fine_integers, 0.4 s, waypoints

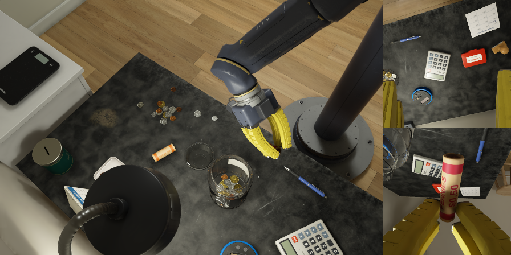R 636 -210 210, 32 66 -68, -90 43 0, 16. L 687 65 387, 0 0 -100, 38 93 0, 110. Camera 993 -218 930, -40 -26 -88, -44 90 -7
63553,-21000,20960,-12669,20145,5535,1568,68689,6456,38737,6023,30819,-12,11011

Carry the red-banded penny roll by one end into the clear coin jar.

70587,-24772,25530,-10939,17305,7230,0,68699,6447,38729,6027,30826,-3,11015
